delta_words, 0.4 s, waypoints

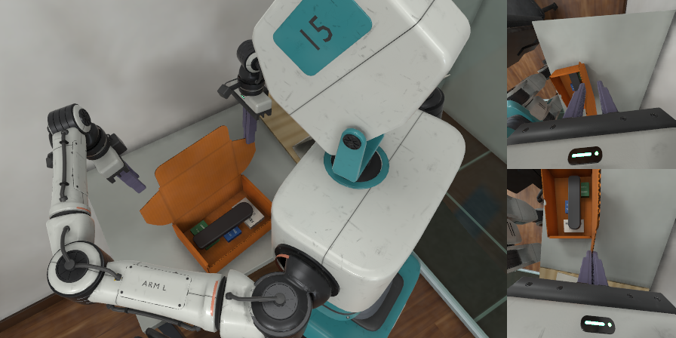R -48 895 720, -8 98 -16, -53 9 84, 2. L -322 831 538, 21 97 9, -57 4 82, 30. Base. Camera 1847, -3 82 56, 100 4 0

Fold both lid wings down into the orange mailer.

R right 1 down 1 tipaway 0 close 2 L right 62 up 20 away 17 tipaway 8 ccw 6 tipright 8 close 4 B500500500
